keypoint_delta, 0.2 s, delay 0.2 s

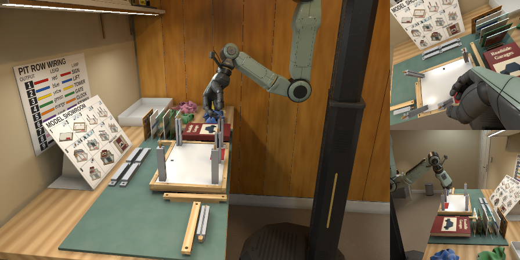R 76 336 1110, 10 57 -81, -60 69 41, 25, tips 20 34 149, 31 78 150, 8 78 150, -13 48 80. Base. Camera 581, -1 36 93, 100 3 0

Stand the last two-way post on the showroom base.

R484485417514531522506529533t500500500i500500500m500500500r500500500 B500500500
